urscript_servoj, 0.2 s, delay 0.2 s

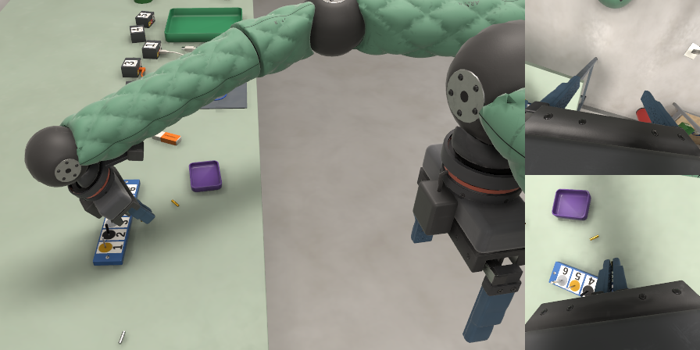R joints 90 24 -103 51 99 -111 5, 948 -288 35, -48 -23 -84, -38 92 -4, 4. L joints 103 44 -84 120 106 -98 77, 631 119 284, 0 0 -100, 0 100 0, 110. Torso joints 616. Camera 864 421 686, -13 -76 -64, -99 17 0
servoj([1.5728, 0.4174, -1.8055, 0.8957, 1.7258, -1.9441, 0.0891]) # right
rq_move(245) # right
servoj([1.8035, 0.7660, -1.4609, 2.0865, 1.8439, -1.7191, 1.3503]) # left
rq_move(0) # left
set_torso([0.616])

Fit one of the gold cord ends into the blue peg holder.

servoj([1.6313, 0.5120, -1.7938, 1.1105, 1.6443, -1.7289, 0.3020]) # right
rq_move(255) # right
servoj([1.8003, 0.7649, -1.4580, 2.0846, 1.8425, -1.7214, 1.3495]) # left
